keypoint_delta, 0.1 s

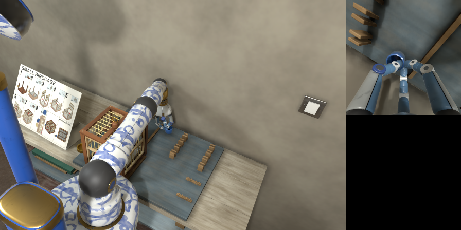R 58 1054 1152, 19 98 -10, -87 21 45, 1, tips 0 -9 147, 7 5 146, -7 5 146. Base. Camera 1107, 6 64 76, 100 -9 0

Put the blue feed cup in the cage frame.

R489464495496502501504500497t500508496i494494496m507495496
